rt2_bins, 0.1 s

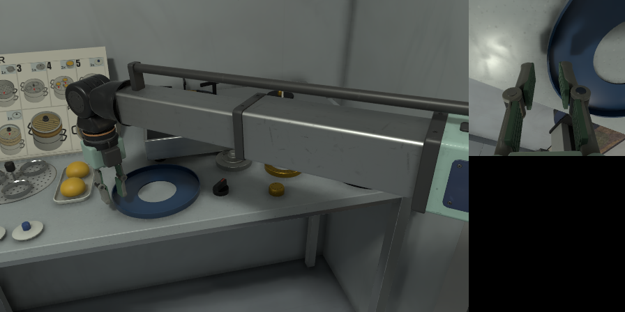R 662 663 49, 0 0 -100, 50 -87 0, 26. Camera -70 530 531, 85 -17 -50, -21 -98 -3

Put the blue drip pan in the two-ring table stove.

0 128 128 128 127 127 128 189
